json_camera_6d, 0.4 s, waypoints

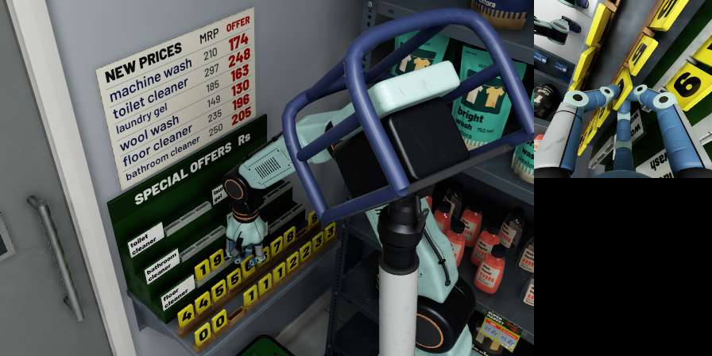R -48 201 1366, 0 78 63, -72 -43 54, 2, tips 0 -12 146, 6 5 145, -5 5 146. Base. Camera 1954, 0 -78 -63
{"arm": {"position": [-0.048, 0.201, 1.366], "rotation": [-0.694, 0.452, -0.559, -0.719, -0.434, 0.542], "gripper": 0.002, "thumb": [0.000, -0.012, 0.146], "index": [0.006, 0.005, 0.145], "middle": [-0.005, 0.005, 0.146]}, "base": [0.000, 0.000, 0.000]}

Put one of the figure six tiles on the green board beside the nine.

{"arm": {"position": [-0.072, 0.155, 1.354], "rotation": [-0.694, 0.447, -0.563, -0.719, -0.441, 0.537], "gripper": 0.000, "thumb": [0.000, 0.001, 0.139], "index": [-0.006, -0.005, 0.137], "middle": [0.008, -0.006, 0.135]}, "base": [0.000, 0.000, 0.000]}
